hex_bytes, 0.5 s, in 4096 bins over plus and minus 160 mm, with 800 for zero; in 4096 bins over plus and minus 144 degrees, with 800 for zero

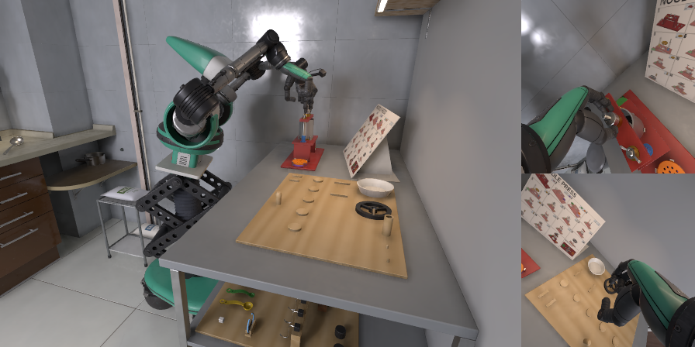R 136 120 1023, 5 100 0, 100 -5 -4, 17, tips 17 24 106, 17 70 108, 6 43 74, -10 40 66, -21 39 59. L 224 200 1426, 1 100 -1, -43 0 -90, 29, tips 15 -25 124, 24 -68 126, 6 -69 126, -10 -40 66, -21 -39 59. Base. Camera 447, 0 35 94, 100 0 0

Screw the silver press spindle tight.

800800800800800800D218008008008008008008008008008008008008008008008018028018048006B7F308216AD76B7F08887C07F387A7B48018007C18097F07D6800800800
